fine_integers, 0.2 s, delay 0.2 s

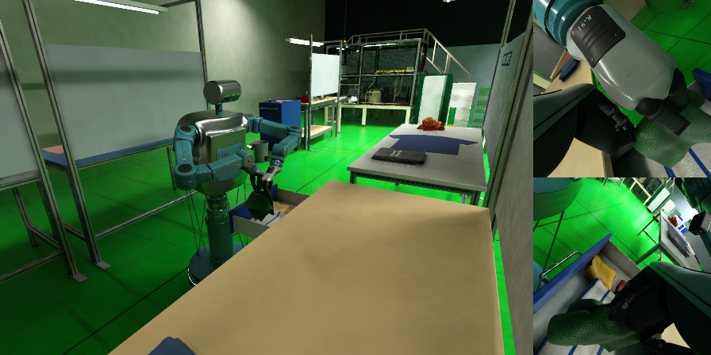R 382 -49 873, 0 0 -100, -2 100 0, 2, tips 15 34 124, 21 50 125, 8 51 125. L 455 -58 873, 0 0 -100, -12 99 0, 0, tips 16 -34 124, 21 -48 125, 4 -45 124. Base. Camera 1273 -1093 1435, -59 74 -34, 79 61 -3
38183,-4851,87293,-240,31414,-44,154,1492,3397,12435,2146,5028,12526,829,5074,12474,45535,-5752,87273,1831,-31326,-34,0,1561,-3426,12423,2134,-4811,12490,444,-4523,12436,0,0,0

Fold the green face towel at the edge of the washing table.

37615,-5515,82948,-231,31418,-66,0,2046,7258,10512,1820,2543,11139,470,3902,11770,44986,-6332,82917,1835,-31337,-27,0,2042,-7240,10482,1710,-2230,10965,538,-3426,11713,5,-27,0
